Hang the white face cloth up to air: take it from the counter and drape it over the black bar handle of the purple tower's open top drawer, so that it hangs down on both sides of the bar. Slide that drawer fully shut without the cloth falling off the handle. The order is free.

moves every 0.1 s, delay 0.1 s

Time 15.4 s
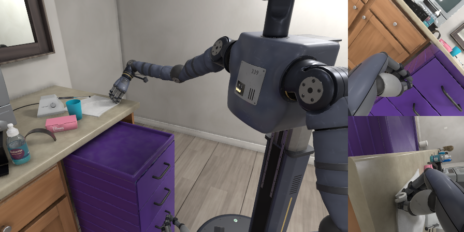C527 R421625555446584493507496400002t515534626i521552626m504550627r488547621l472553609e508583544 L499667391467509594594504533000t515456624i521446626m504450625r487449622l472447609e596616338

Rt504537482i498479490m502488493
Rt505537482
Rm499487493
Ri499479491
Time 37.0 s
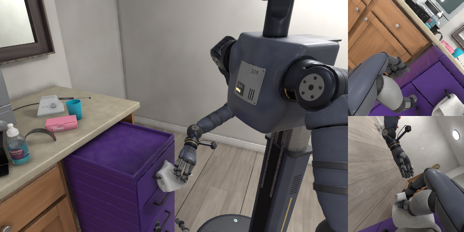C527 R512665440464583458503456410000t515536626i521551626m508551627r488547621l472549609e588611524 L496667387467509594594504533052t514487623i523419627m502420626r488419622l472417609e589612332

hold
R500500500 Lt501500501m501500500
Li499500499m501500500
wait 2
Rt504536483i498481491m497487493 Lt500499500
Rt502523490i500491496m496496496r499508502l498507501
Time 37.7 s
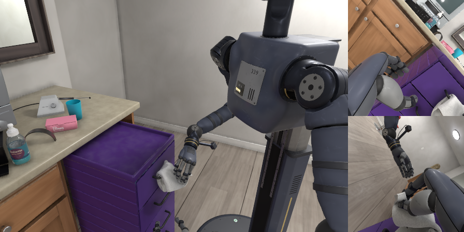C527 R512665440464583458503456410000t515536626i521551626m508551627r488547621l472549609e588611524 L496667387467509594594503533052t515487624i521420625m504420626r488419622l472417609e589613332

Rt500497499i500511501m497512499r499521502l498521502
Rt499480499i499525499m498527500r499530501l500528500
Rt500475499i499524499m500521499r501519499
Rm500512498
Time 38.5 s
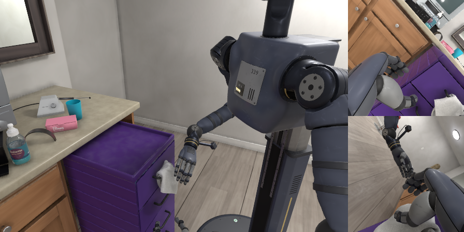C527 R512665440464583458503456410051t515513624i521579626m504579625r488579622l472581609e588611524 L496667387467509594594503533052t515487624i521420625m504420626r488419622l472417609e589613332

R500499500t500497500i500503500m500504500r500504500l500503500
R503492500t500489500i500511500m500512500r500512500l501508500
R506485501t500481500i500519500m500519500r500516500l501514497
R508482501t500481499i500519499m500522499r500518500l501515494
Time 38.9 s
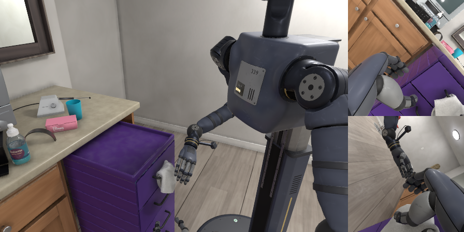C527 R512664440464583458503456410060t515510625i521584626m504584626r488585622l472587609e588610525 L496667387467509594594503533052t515487624i521420625m504420626r488419622l472417609e589613332

R508481500t500485498m500515499l499513494
R507481501i500507499r500508500l499507497e511492502
R507481502r500505499l499505497
R507479504499497499500
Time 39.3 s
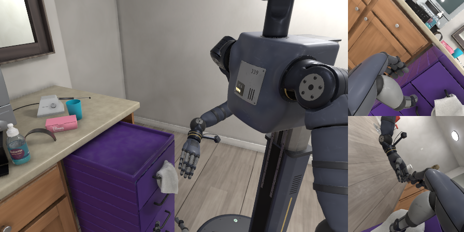C527 R516656441464583458503456410096t515489623i522604625m504606625r487603622l472603603e592607527 L496667387467509594594503533052t515487624i521420625m504420626r488419622l472417609e589612332

R506476507498493496500r500502500
R505471511497489494500l500500501
R505468514497486493500
R505467516496486493500l500500501
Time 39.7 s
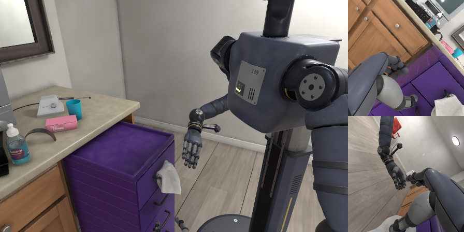C527 R519645444472584453509454412096t515488623i521604625m504606625r487607622l472605602e589603534 L496667387467509594594503533052t515487624i521420625m504420626r488419622l472417609e589612332

R504469515496486493500e476491522
R504475512497489494500e480494515
R503482508498492495500e485496511
R502491504l501499501
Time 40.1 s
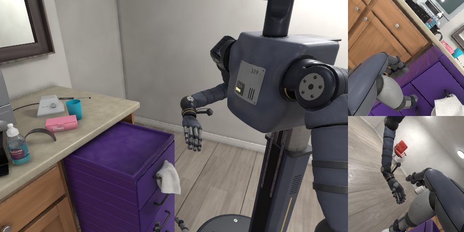C527 R522632450490583445521448417096t515488623i521604625m504606625r487607622l472604602e579599544 L496667387467509594594503533052t515487624i521420625m504420626r488419622l472417609e589612332

R500497501
Rl500500501
Rl499501499
hold
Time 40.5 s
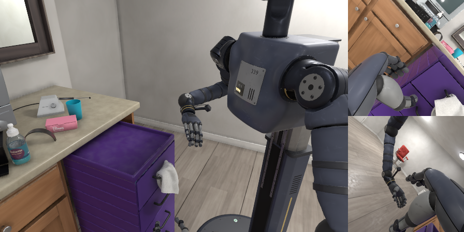C527 R522629451494583444523447419096t515488623i521604625m504606625r487607622l472603603e577598546 L496667387467509594594503533052t515487624i521420625m504420626r488419622l472417609e589613332

hold
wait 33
Rl500502499
hold
Rl500502499
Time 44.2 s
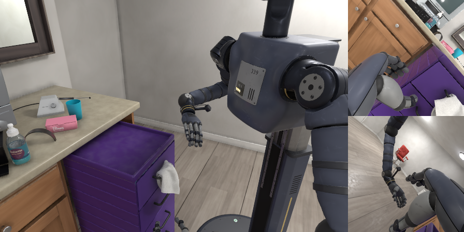C527 R522629451494583444523447419096t515488623i521604625m504606625r487607622l472603603e577598546 L496667387467509594594503533052t515487624i521420625m504420626r488419622l472417609e589613332

hold
hold
hold
hold
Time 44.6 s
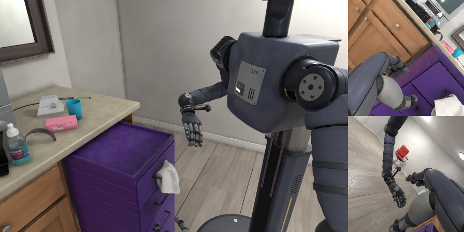C527 R522629451494583444523447419096t515488623i521604625m504606625r487607622l472604602e577598546 L496667387467509594594503533052t515487624i521420625m504420626r488419622l472417609e589613332

done
